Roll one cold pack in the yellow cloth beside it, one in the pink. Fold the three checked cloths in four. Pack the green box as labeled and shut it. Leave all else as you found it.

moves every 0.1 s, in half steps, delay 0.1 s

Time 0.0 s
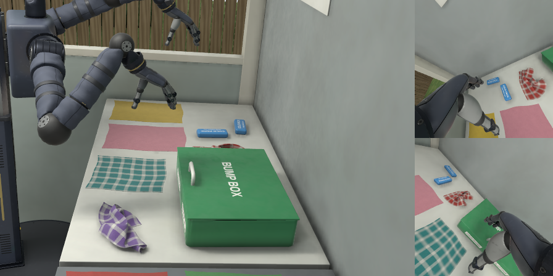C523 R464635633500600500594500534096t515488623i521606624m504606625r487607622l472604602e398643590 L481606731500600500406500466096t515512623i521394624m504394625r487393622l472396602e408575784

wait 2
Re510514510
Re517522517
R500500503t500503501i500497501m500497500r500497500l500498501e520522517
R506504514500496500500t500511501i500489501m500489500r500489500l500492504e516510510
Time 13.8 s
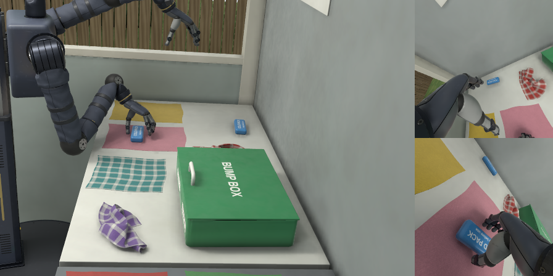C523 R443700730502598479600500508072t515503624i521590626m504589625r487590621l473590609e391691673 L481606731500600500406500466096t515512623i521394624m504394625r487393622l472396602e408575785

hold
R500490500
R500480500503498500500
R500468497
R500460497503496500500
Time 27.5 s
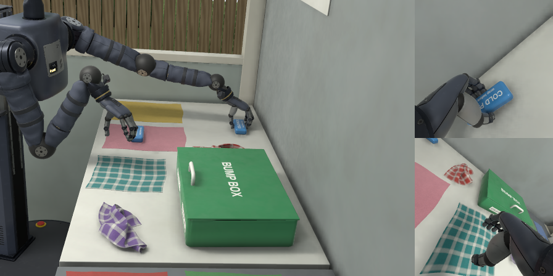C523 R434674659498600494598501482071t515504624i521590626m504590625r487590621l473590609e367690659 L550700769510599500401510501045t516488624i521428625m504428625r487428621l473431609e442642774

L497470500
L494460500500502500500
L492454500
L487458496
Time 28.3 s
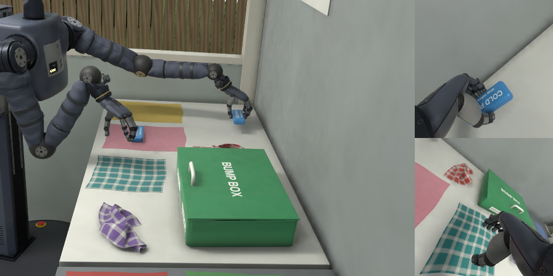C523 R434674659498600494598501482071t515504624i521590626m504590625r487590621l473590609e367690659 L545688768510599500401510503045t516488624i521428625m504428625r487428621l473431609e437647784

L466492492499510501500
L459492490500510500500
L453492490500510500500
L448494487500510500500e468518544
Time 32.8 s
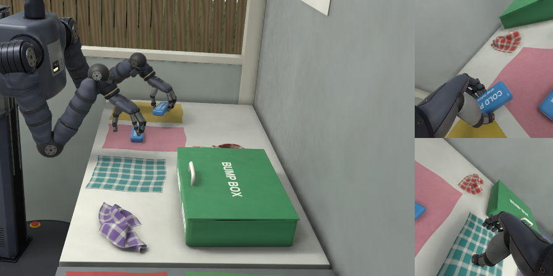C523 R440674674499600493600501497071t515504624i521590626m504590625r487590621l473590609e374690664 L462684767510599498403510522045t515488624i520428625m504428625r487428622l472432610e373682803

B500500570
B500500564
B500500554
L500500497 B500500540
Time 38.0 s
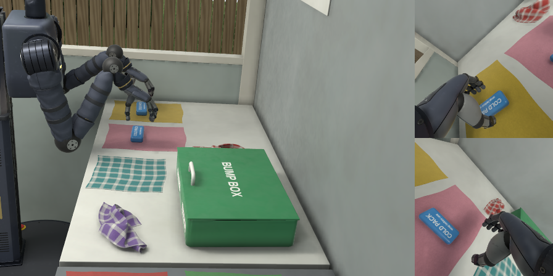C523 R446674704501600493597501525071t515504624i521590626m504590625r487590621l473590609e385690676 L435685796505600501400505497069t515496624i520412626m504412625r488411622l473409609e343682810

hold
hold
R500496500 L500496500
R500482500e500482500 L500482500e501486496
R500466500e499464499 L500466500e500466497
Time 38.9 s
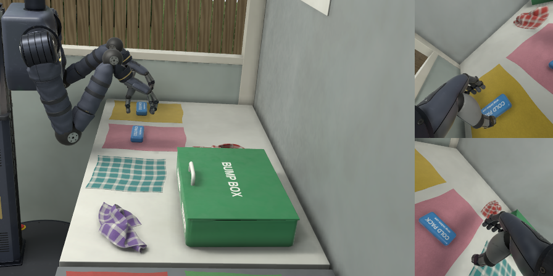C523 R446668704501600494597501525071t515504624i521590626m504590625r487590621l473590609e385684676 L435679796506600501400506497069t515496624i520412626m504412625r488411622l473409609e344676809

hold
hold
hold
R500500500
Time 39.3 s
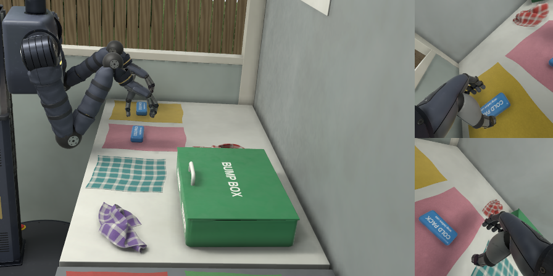C523 R446670704501600493597501525071t515504624i521590626m504590625r487590621l473590609e385686676 L435681796505600500400505497069t515496624i520412626m504412625r488411622l473409609e344679809

R503498503500498497500e507502490
R507492507503496492500e516502476
R511486511503494486500e524502459
R510484516504490484500e534498446
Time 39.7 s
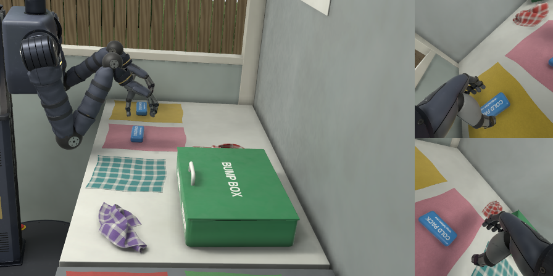C523 R447669705503600494596498527071t515504624i521590626m504590625r487590621l473590609e387687674 L435681796505600500400505497069t515496624i520412626m504412625r488411622l473409609e344679809

R509486520504486484500e541496431
R504490521504484484500e548490418
R497496523506482486500e549484408
R489506517506482492500e549476402
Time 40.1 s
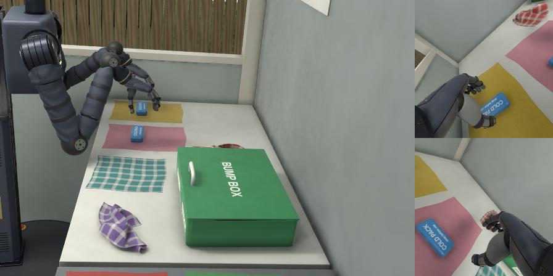C523 R449666709516599497593486535071t515504624i521590626m504590625r487590621l473590609e396685660 L435681796505600500400505497069t515496624i520412626m504412625r488411622l473409609e344679809

R480516511504482499500e548466398
R475526503504484504500e545456398
R470534493501486510500e540452401
R467538482500490514500e532448408
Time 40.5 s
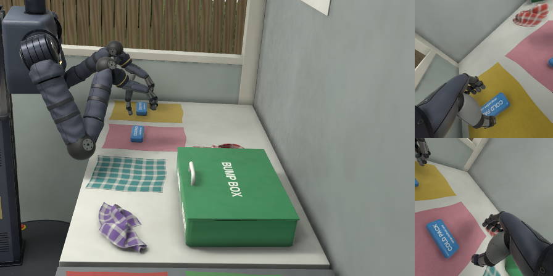C523 R446669711519598502587482546071t515504624i521590626m504590625r487590621l473590609e406678639 L435681796505600500400505497069t515496624i520412626m504412625r488411622l473409609e344679809

R467538476499494518500e524446417
R470536470499498518500e517450429
R475530472497500517500e511458443
R479524476497502514500e507466459
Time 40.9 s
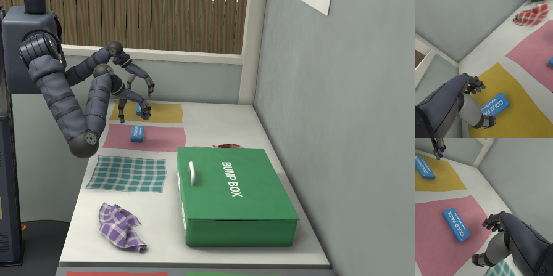C523 R439677707508600501586493550071t515504624i521590626m504590625r487590621l473590609e412668621 L435681796505600500400505497069t515496624i520412626m504412625r488411622l473409609e344679809

R487514484499502510500e504476473
R494508492e503488486
hold
hold
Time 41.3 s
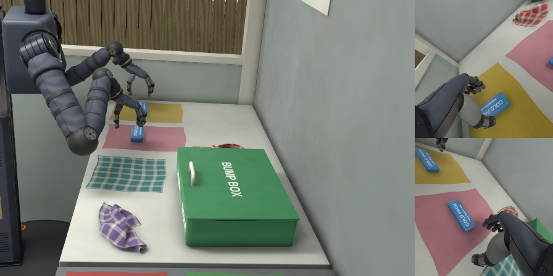C523 R435681703500600500587500550071t515504624i521590626m504590625r487590621l473590609e413662615 L435681796505600500400505497069t515496624i520412626m504412625r488411622l473409609e344679809

R500498500
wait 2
L500498500
R500490500e499490501 L500490500e500488500
R500474500e499474501 L500474500e499472499
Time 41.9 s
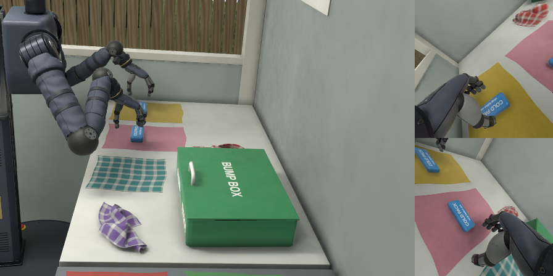C523 R435681703500600500587500550071t515504624i521590626m504590625r487590621l473590609e413662615 L435680796505600500400505497069t515496624i520412626m504412625r488411622l473409609e344679809

R500458500e501460501 L500458500e500460500
R500450500e503456503 L500450500e503456503
R500450500e503456503 L500450500e503456503
R500458500e500458500 L500460500e499458499
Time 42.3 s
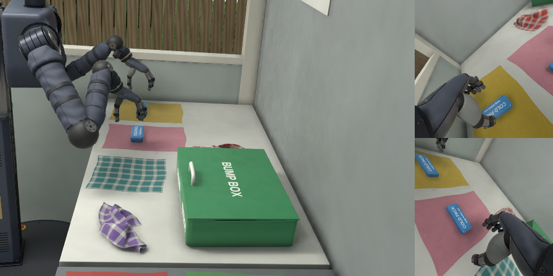C523 R435673703500600500587500550071t515504624i521590626m504590625r487590621l473590609e413655615 L435672796505600500400505497069t515496624i520412626m504412625r488411622l473409609e345671810

R500474500e494466497 L500474500e493466496
Re494482497
hold
hold
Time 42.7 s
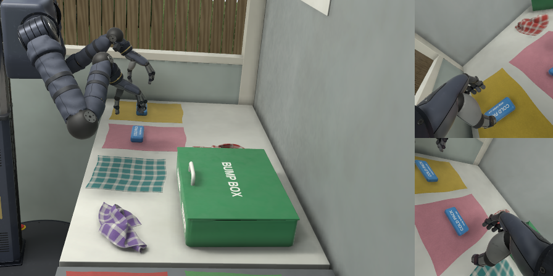C523 R435667703500600500587500550071t515504624i521590626m504590625r487590621l473590609e412648615 L435666796505600501400505497069t515496624i520412626m504412625r488411622l473409609e344664809

hold
hold
R496504501500502500500t500507500i500495500m500493500r500493500l500494500 L493504484500502500500t500493500i501506500m500507501r500506499l500508501
R492510503t500512500i500490500m500488500r500488500l500488500 L487510465500504500500t500488500i501511500m500512501r500511499l500513501
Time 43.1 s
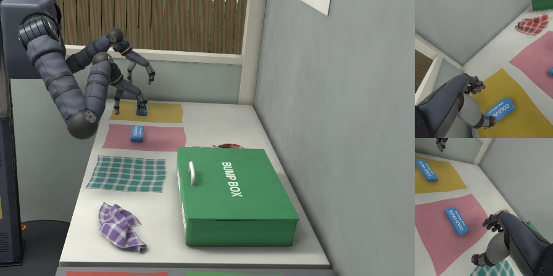C523 R436667703500600500587500550071t515504624i521590626m504590625r487590621l473590609e412648615 L435667796505600500400505497069t515496624i520412626m504412625r488411622l473409609e344665809

R487518501500504500500t500512500i500490500m500488500r500488500 L482518445500506500500t500488500i500511500m500512500r500511500l500512500
R486522503500506500500t500510500i500490500m500495500r500495500l500496500 L477522429500508503500t500490500i500505500m500506500r500505500l500502499
R482526504500506500500t500503500i500495500m500495500r500495500l500497500 L474528421500510503500t500497500i500505500m500504500r500505500l500502500
R480530506500506500500t500502500i500495500 L473532419500510503500t500498500
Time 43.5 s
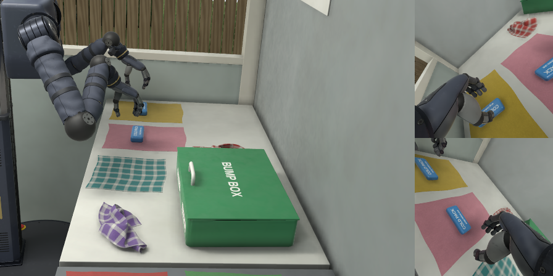C523 R433670703500600500588500547048t515516624i521579626m504578625r487578621l473579609e410651616 L432670785504600500400504501045t515483624i521423626m504424625r488422622l473422609e342667805

R482532504500508500500t500499500m500499500 L473534425500510503500t500499500
R482534504500508500500t501507499i500494499m500498499 L474532429500510503500t500492499i500505499m500503499
R483534503500506500500t500502500i500498500m500499500 L476532436500510503500t500499500i500501500m500500499
R482532501500506500500t500508499i500496499m500496499 L477534443500512503500i500499500m500499500
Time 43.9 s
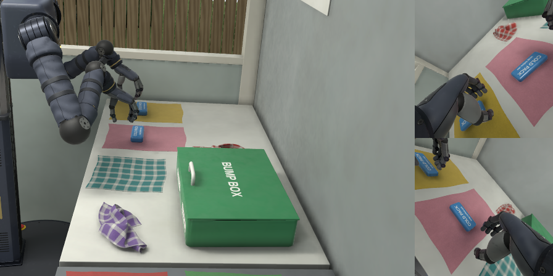C523 R429677704500600500591500542042t515518624i521574626m504575625r487575621l473577609e406654617 L426677769503600500400502508039t515480624i521427625m504426626r488425621l473423610e338670798

R483532500500508500500t500499500i500502500m500500501 L479534451500512503500
R483534500500508500500 L480534458499510501500
R483536500m500501500 L482536465499506501500
R483536500 L482536470
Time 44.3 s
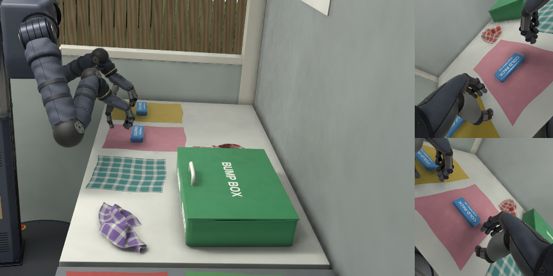C523 R426684704500600500593500537037t515521624i521573625m504574626r487575621l473577609e401657617 L422684758501600500401501516039t515480624i521426625m504426625r488425621l473423610e333671794

R484536499e487500490 L484536473
R484536499 L484536476
R486534497 L486534480
R486530500 L490532487500502500500
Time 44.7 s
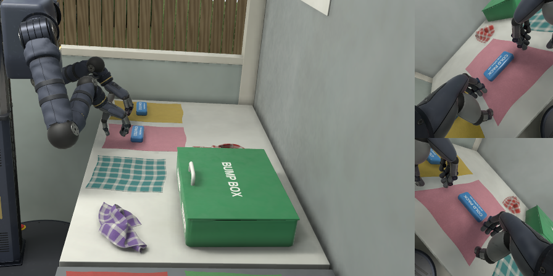C523 R422692704500600500593500537039t515520624i521574625m504574625r487575621l473577609e397658615 L418692752500600500402500517040t515480624i521426625m504426625r488425621l473423610e327671791

R489524500 L492526492
R493518501 L494518497
L497508500
R499502499
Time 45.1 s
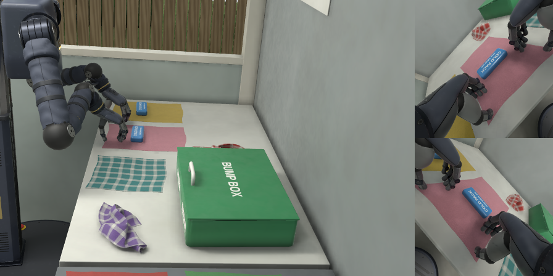C523 R420698704500600500593500537039t515520624i521574625m504574625r487575621l473577609e394658614 L416698750500600500402500518040t515480624i521426625m504426625r488425621l473423610e324671790

hold
hold
R501502501 L500502500
R501506501 L501506501
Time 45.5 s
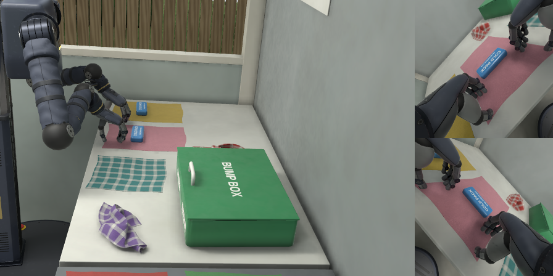C523 R420698704500600500593500537039t515520624i521574625m504574625r487575621l473577609e394658614 L416698750500600500402500518040t515480624i521426625m504426625r488425621l473423610e323671790

R503510500501500499500 L503510500499500499500
R503512500 L503512500
R501512499 L500512500500500497500
R500510500500500497500 L500510500
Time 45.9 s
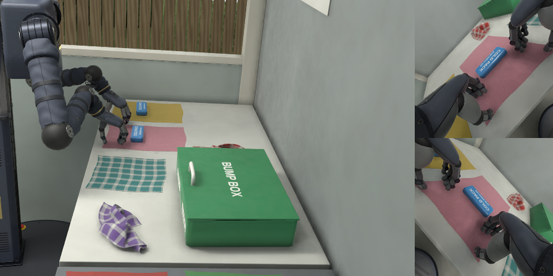C523 R420700704500600501593499537039t515520624i521574625m504574625r487575621l473577609e393658613 L417700750501600500402501518040t515480624i521426625m504426625r488425621l473423610e322670790

R500508500 L500508500
R500506500 L500506500
L500504500
R500502500
hold
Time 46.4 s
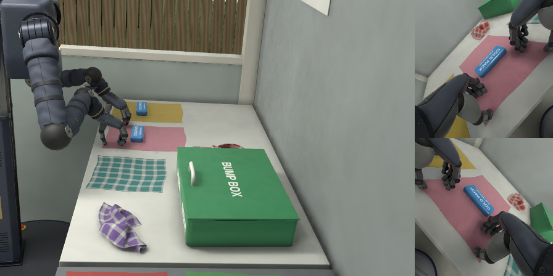C523 R420702704502600501593498537039t515520624i521574625m504574625r487575621l473577609e393659613 L417701750502600500402502518040t515480624i521426625m504426625r488425621l473423610e322670790

hold
R503502500t500504500i500495500m500496500r500495500l500495500 L503504500t500495500i500505500m500505500r500505500l499503500
R504502501 L506504500
R506502503i500495500m500496500r500495500l500495500 L506504500i500505500m500506500l500503500
R508502503t500503500i500495500m500496500r500495500l500495500 L506504500t500495500i500505500m500506500r500505500l500504500
R508502503t500503500i500495500m500496500r500495500l500495500 L507504499t500495500i500505500m500506500l500504500
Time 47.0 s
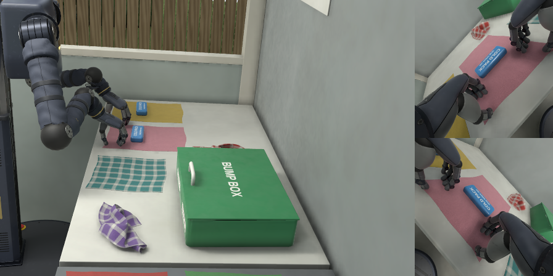C523 R421702704502600500593498537032t515523624i521569625m504570625r487570621l473572609e393659614 L417701750502600500402502518032t515478624i521430625m504430626r488430621l472426610e323671790

R507502501i500495500m500496500r500495500l500495500 L507504499i500505500m500506500r500504500l500504500
R506502503t500503500i500495500m500496500r500495500l500495500 L507504499t501494500i500506500m500506500r500504500l500505500
R507502501t500504500i500495500m500496500r500495500l500495500 L507504499t501494500i500506500m500506500r500504500l500505500
R508502503i500495500m500496500r500495500l500495500 L507504499t501494500i500506500m500506500r500504500l500506500
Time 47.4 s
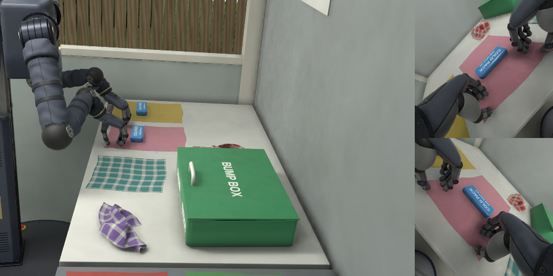C523 R422702705502600500593498537024t515525624i521563625m504565625r487564621l473566609e394659614 L418701749502600500402502518023t514475625i521436626m504438626r488435621l473431610e324671790

Rt500504500i500495500m500496500r500495500l500495500 L507504499t500494500i500506500m500506500r500504500l500506500
R506502503t500504500i500495500m500496500r500495500l500495500 L507504499t500493500i500506500m500506500r500504500l500506500
R507502501t500504500i500495500m500496500r500495500l500495500 L508504500t500493500i500506500m500506500r500505500l500506500
R508502503t500504500i500494500m500496500r500495500l500495500 L508504500t500492499i500506499m500506499r500505500l500506500
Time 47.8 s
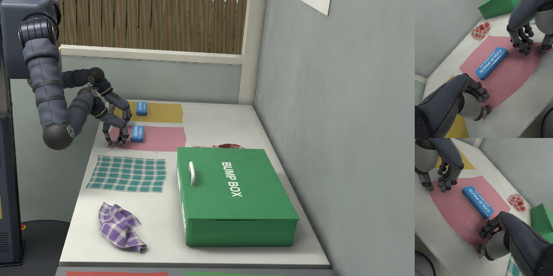C523 R423702705502600500593498537015t515529624i521557626m504560625r487558622l472560609e394659615 L420701749502600500402502518010t515470625i521444626m504445626r488440621l472438610e325671789

Rt500504500i500494499m500496500r500495500l500495500 Lt500492499i500506499m500506499r500505500l500506499
R504502501t500504500i500494499m500495500r500495500l500495500 L503504500t500492499i500506499m500505500r500505500l500506499
Rt500504500i500495499m500495500r500495500l500495500 L503504500r500505500l500506500
Rt500505500i500496499m500495500r500495500l500495500 Lt501494500r500505500l500505500
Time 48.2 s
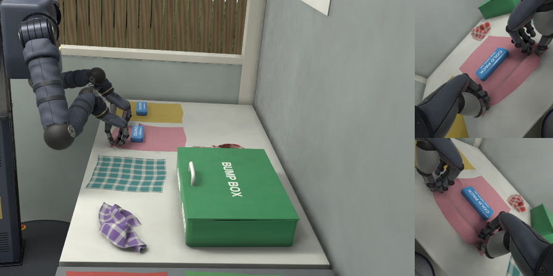C523 R424702706502600500593498537005t515533624i521550625m504555625r487552622l472553609e395659615 L421701749502600500402502518000t514462625i521450625m504452625r488446622l472446609e326672789

Rt500505500m500495500 Lt501493499r500505500
Rt500506500m500495500 Lt501492499r500504500
Rt500505498i500498499m500499499 Li499501500
Rt501514495i499492497m500497498 Lt501488496i499506498m501503498
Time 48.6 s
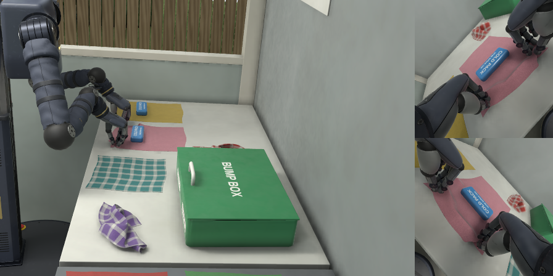C523 R424701706502600501593498537000t515535625i521550625m504550626r487547622l472549609e395659615 L421701749502600500402502518000t515460626i522451625m504453626r488452622l472451609e326672789

Rt502522492i498487495m500495497 Lt502480492i498511496m501505497
Rt503525491i498486494m501494497 Lt503475489i498513494m501506496
Rt503524491m501494497
Lt503478490
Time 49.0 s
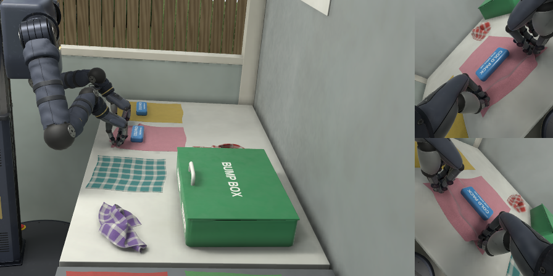C523 R424701706502600501593498537000t514537625i518550625m504550625r487547622l472549609e395659615 L421701749502600500402502518000t514457624i519449626m504454625r488453622l472451609e326672789

hold
hold
L499502501t504479491
L496502501t503489495i503507497m500497499r499493501l498494501
L494502503t502510500i503491501m499482501r499483501l498481502
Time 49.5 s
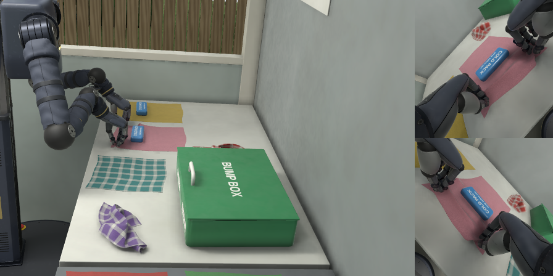C523 R424701706502600501593498537000t513537624i517551625m504550625r487547622l472549609e395659615 L421701749502600500402502518000t514457624i517449626m504454625r488453622l472451609e326672789

L494502503t501525500i501479500m499472501r499474501l500474500
L494504500t501526501i501475499m499479501r500481500
L494504500t500520500i501476498m501484499r501490499
L496502501t500508500i502483498m501490499r501493499l501494499
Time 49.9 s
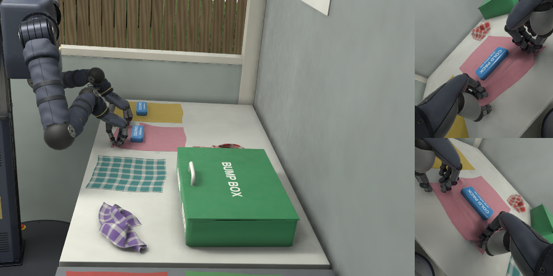C523 R424701706502600501593498537000t513537624i517551625m504550625r487547622l472549609e395659615 L420702749502600500402502518028t515475625i520433625m503431625r487430623l472427610e325671789

L496502501t500502500i501494500m501491500
L496502501i500502501m501494500
L494502500t500501500i500506501r500499500
L493502501i500505501m500500501
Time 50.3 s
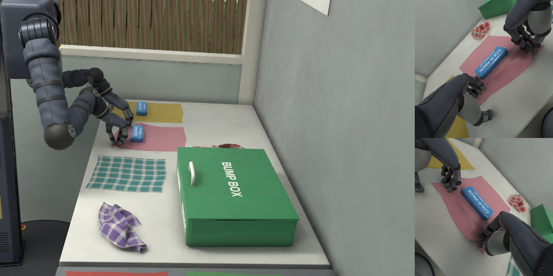C523 R424701706502600501593498537000t513537624i517551625m504550625r487547622l472549609e395659615 L419702750502600500402502518047t515481624i521419625m504420625r488423622l473421609e324671790

L493502501m500504500
L494502500t500503500m499504500
L494502500
L494502500t500504501
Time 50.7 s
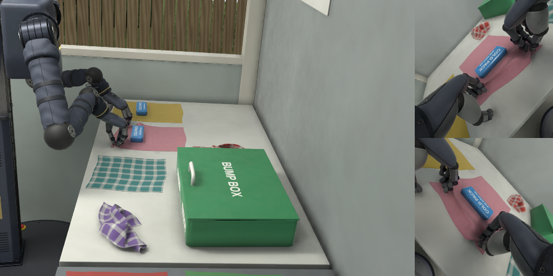C523 R424701706502600501593498537000t513537624i517551625m504550625r487547622l472549609e395659615 L418702750502600500402502518043t515481624i521424625m504422625r488423622l473421609e323671790

L496502501
hold
L499504501
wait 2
L499504501500500503500
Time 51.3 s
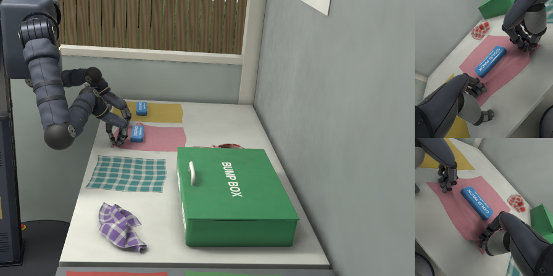C523 R424701706502600501593498537000t513537624i517551625m504550625r487547622l472549609e395659615 L417701750502600500402502518044t515482625i521424625m504423625r488423622l473421609e322670790

hold
L500504500501500504500t499503500
hold
Lt500501500
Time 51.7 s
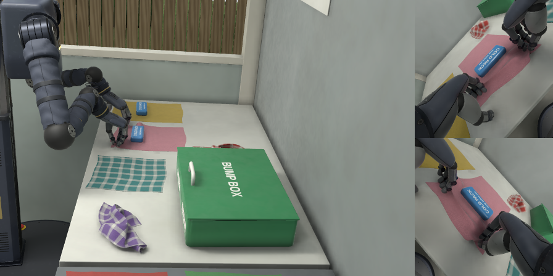C523 R424701706502600501593498537000t513537624i517551625m504550625r487547622l472549609e395659615 L417701750500600500402500518046t515484625i521424625m504423625r488423622l473421609e323671790

Lt500499500
Lt500498500
hold
Lt500495500i500504500m500503501r500505500l500505500
Lt500494500i500505500m500504501l500506500
Lt500494500i500505500m500505500r500505500l500506500
Lt500495500i500505500m500505500r500505500l500505500
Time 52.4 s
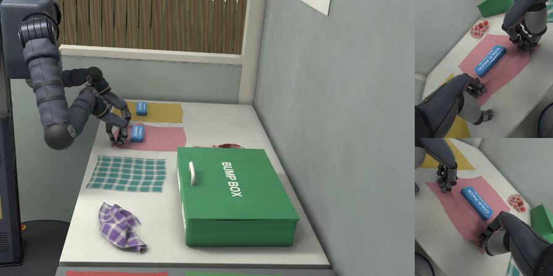C523 R424701706502600501593498537000t513537624i517551625m504550625r487547622l472549609e395659615 L417701750500600500402500518039t515480625i521426625m504425625r488427622l473425609e323671790

Lt500495500i500505500m500505500r500505500l500505500
Lt500495500i500505500m500505500r500505500l500505500
Lt500494500i500505500m500505500r500506500l500505500
Lt500494499i500505500m500505500r500505500l500505500
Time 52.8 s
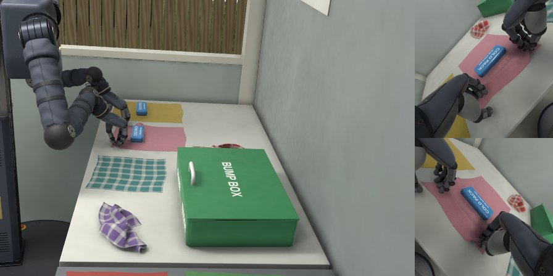C523 R424701706502600501593498537000t513537624i517551625m504550625r487547622l472549609e395659615 L417701750500600500402500518028t515475625i521432625m504431625r488433622l473431609e323671790

Lt500494499i500505500m500505500r500506500l500504500
Lt500494500i500505500m500505500r500506500l500504500
Li500505500m500505500r500506500l500504500
Lt500496500i500505500m500505500r500506500l500504500
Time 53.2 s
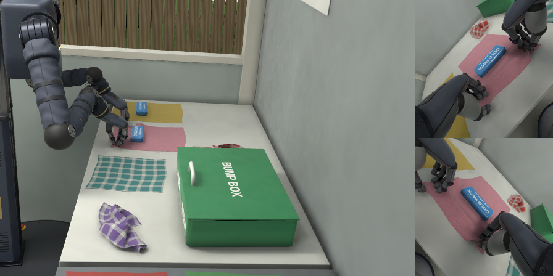C523 R424701706502600501593498537000t513537624i517551625m504550625r487547622l472549609e395659615 L417701750500600500402500518016t515468624i521437625m504437625r488440622l473436609e323671790

Lt500495500i500505500m500505500r500506500l500504500
Lt500494500i500505500m500505500r500506500l500504500
Lt500495500i500505500m500505500r500506500l500504500
Lt500494500i500505500m500505500r500506500l500504500
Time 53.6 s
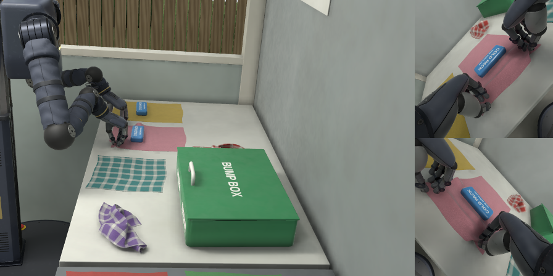C523 R424701706502600501593498537000t513537624i517551625m504550625r487547622l472549609e395659615 L417701750500600500402500518005t515463625i521443625m504443625r488447622l473441609e323671790

Lt500492500i500506500m500505500l500504500
Lt500492499i500506499m500506500l500504500
Lt500492499i500507499m500506500l500505500
Lt501491497m500503499l500505500
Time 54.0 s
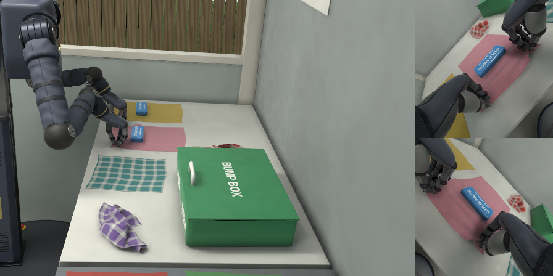C523 R424701706502600501593498537000t513537624i517551625m504550625r487547622l472549609e395659615 L416701750499600500402499518000t515459626i521448626m504449626r488453622l473446609e323671790

Lt501487496i499508497m501503498
Lt501485495i499508497m501503498
hold
hold
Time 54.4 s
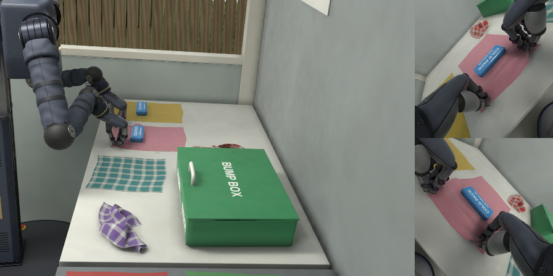C523 R424701706502600501593498537000t513537624i517551625m504550625r487547622l472549609e395659615 L416701750499600500402499518000t514458626i522451625m504452625r488453622l473451609e323671790

L504504501m500503499
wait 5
L503504500
hold
hold
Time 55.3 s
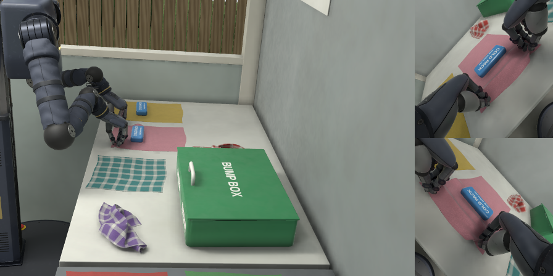C523 R424701706502600501593498537000t513537624i517551625m504550625r487547622l472549609e395659615 L417701750499600500402499518000t514458626i522451625m504452625r488453622l473451609e324671790

hold
L503504500
hold
hold
hold
L503504500
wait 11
L503500500500498500500t501489497i499503499m500500499r499497500l499497501
L503496500t501505500i500490502m499486502r499488501l497488502
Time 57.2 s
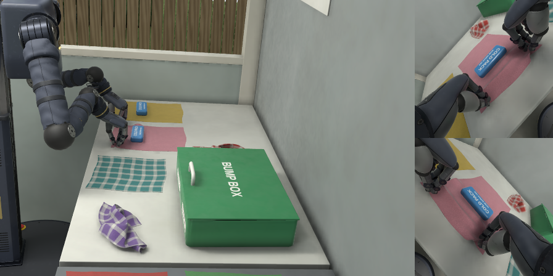C523 R424701706502600501593498537000t513537624i517551625m504550625r487547622l472549609e395659615 L417701750499600500402499518000t514458626i522451625m504452625r488453622l473451609e324671790

L503488500500498500500t501523500i499475501m499473501r499470502l498475502
L501480501500498500500t501528499i501472500m499473501r500471500l500472500
L501480501499496499500t500525499i499479499m501485499r501480499
L504480501499496499500i499488498m501490498r501491498l502492499
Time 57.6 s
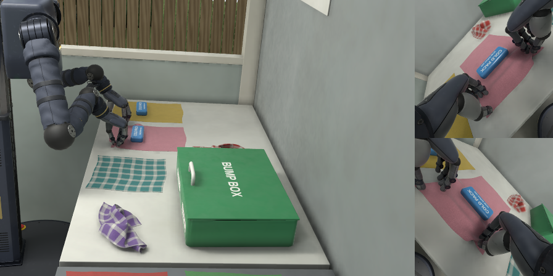C523 R424701706502600501593498537000t513537624i517551625m504550625r487547622l472549609e395659615 L418699750499600500401499516036t515478626i522427627m503426627r487425623l471425611e325671789

L507484504500494500500t500505499l501495499
L511486506500492500500
L517488506500490500500m500498500l500497499
L521490504500490500500
